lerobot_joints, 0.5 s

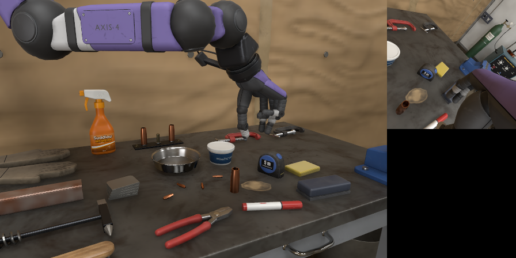R joints 37 22 77 -58 -58 12, 521 -190 1082, 0 0 -100, 98 19 0, 43, tips 15 17 122, 23 76 123, 6 76 123, -8 31 79, -19 32 71. Torso joints 567. Base. Camera 172 -643 1240, 39 88 -27, 92 -40 0
{"j1.pos": 36.9, "j2.pos": 21.5, "j3.pos": 77.5, "j4.pos": -58.1, "j5.pos": -58.4, "j6.pos": 12.5, "grip.pos": 46, "thumb_x.pos": 15.3, "thumb_y.pos": 17.4, "thumb_z.pos": 122.3, "index_x.pos": 23.4, "index_y.pos": 75.6, "index_z.pos": 123.2, "middle_x.pos": 6.5, "middle_y.pos": 75.7, "middle_z.pos": 123.1, "ring_x.pos": -8.3, "ring_y.pos": 31.1, "ring_z.pos": 78.7, "little_x.pos": -18.5, "little_y.pos": 32.4, "little_z.pos": 70.6, "t1.pos": 567.0, "forward.pos": 0.0, "left.pos": 0.0, "turn_left.pos": 0.0}

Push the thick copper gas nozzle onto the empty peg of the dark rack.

{"j1.pos": 29.9, "j2.pos": 14.6, "j3.pos": 76.2, "j4.pos": -47.6, "j5.pos": -53.7, "j6.pos": 1.2, "grip.pos": 37, "thumb_x.pos": 15.2, "thumb_y.pos": 19.8, "thumb_z.pos": 122.1, "index_x.pos": 23.4, "index_y.pos": 74.8, "index_z.pos": 123.0, "middle_x.pos": 6.5, "middle_y.pos": 75.0, "middle_z.pos": 122.8, "ring_x.pos": -9.3, "ring_y.pos": 31.2, "ring_z.pos": 78.0, "little_x.pos": -18.0, "little_y.pos": 32.3, "little_z.pos": 71.1, "t1.pos": 567.0, "forward.pos": -0.2, "left.pos": 0.0, "turn_left.pos": 0.0}
